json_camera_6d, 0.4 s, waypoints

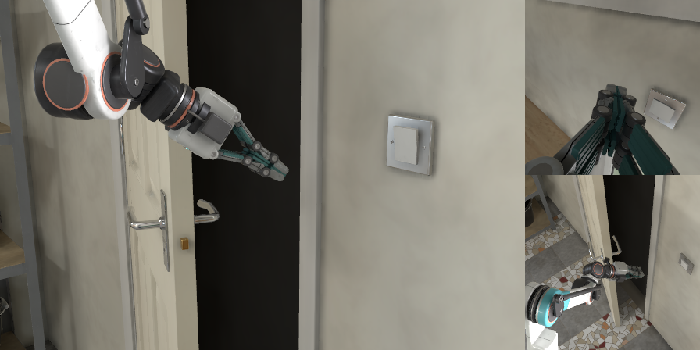R 12 -12 921, 75 49 44, 52 -85 5, 0. Camera 1380, -1 -97 -24
{"arm": {"position": [0.012, -0.012, 0.921], "rotation": [-0.400, -0.191, 0.896, 0.520, -0.852, 0.050], "gripper": 0.000}}

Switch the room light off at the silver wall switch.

{"arm": {"position": [0.150, -0.039, 0.904], "rotation": [-0.392, -0.213, 0.895, 0.523, -0.852, 0.027], "gripper": 0.000}}
